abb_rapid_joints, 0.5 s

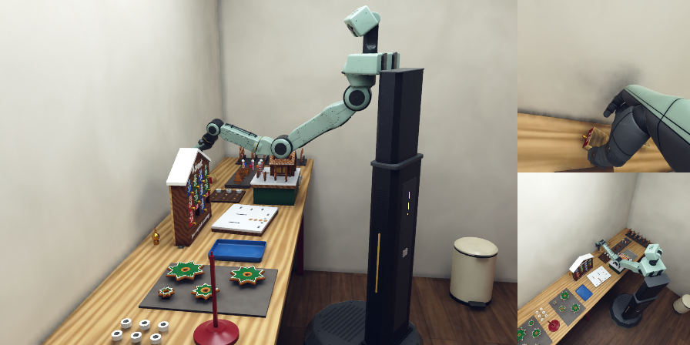R joints -27 49 61 -11 -76 20, 792 338 998, -1 2 -100, 99 11 -1, 47, tips 20 11 149, 20 102 150, 8 52 89, -13 48 80. Torso joints 664. Base. Camera -929 1739 1611, 65 -71 -28, -74 -67 -2
MoveAbsJ [-26.8,49.3,61.3,-11.4,-75.8,20.0], vmax, fine, tool0;
g_MoveTo 46.8;
Set_thumb [19.6,11.0,148.5];
Set_index [19.7,101.6,149.7];
Set_middle [8.1,52.2,89.2];
Set_ring [-13.4,48.4,79.9];
Set_torso [664.4];
Set_base [0.0,0.0,0.0];

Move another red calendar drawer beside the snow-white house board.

MoveAbsJ [-22.9,49.9,52.1,-9.5,-65.9,15.6], vmax, fine, tool0;
Set_thumb [19.7,10.7,148.5];
Set_index [19.7,101.7,149.7];
Set_middle [8.1,52.7,88.8];
Set_ring [-13.4,48.4,80.0];
